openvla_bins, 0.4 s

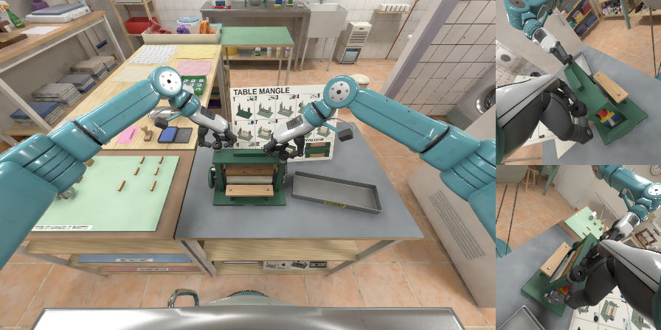R 104 -23 544, 0 64 76, -100 0 0, 23, tips 16 21 106, 17 73 107, 6 44 75. L -93 -55 571, 0 64 77, -100 0 0, 22, tips 17 -21 106, 17 -72 108, 6 -44 74. Base. Head 0 50. Camera 596, 0 -64 -77

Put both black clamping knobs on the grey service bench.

128 128 128 128 128 128 47 128 128 128 128 124 128 128 128 128 128 128 128 128 128 128 44 128 128 128 128 133 128 128 128 128 128 128 128 128 128
